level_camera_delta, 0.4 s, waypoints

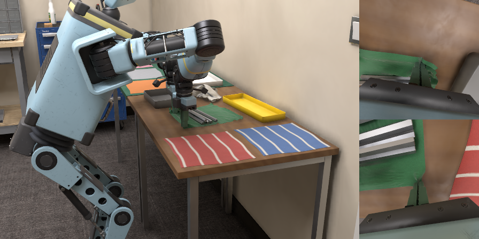R 11 583 1574, -1 100 0, 50 1 -87, 2. L -29 576 1731, 1 100 -1, -28 1 96, 2. Base. Camera 1381, 0 34 94, 100 1 0

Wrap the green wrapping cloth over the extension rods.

R500500499499500500498 L486494499501489501498 B500500500
